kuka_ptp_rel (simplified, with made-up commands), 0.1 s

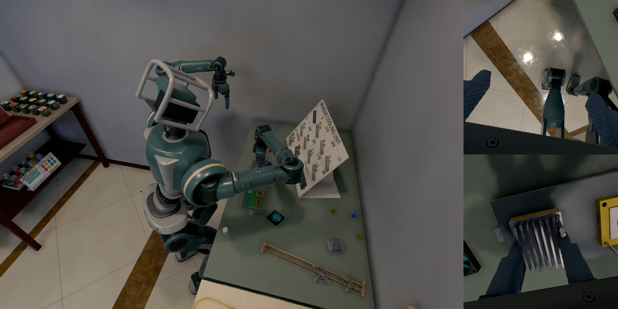R joints 91 21 -98 99 -90 82 122, 430 -39 64, 0 -1 -100, -70 -71 0, 39. L joints 136 61 -113 110 -64 100 -133, 385 288 280, 0 0 -100, 0 -100 0, 110. Torso joints 296. Base. Camera -154 -761 1011, 35 63 -69, 86 -51 -2

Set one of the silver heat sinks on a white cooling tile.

R: PTP_REL {A1 0.02, A2 0.00, A3 0.00, A4 0.05, A5 -0.03, A6 0.00, A7 0.05}
R: GRIP(52.4)
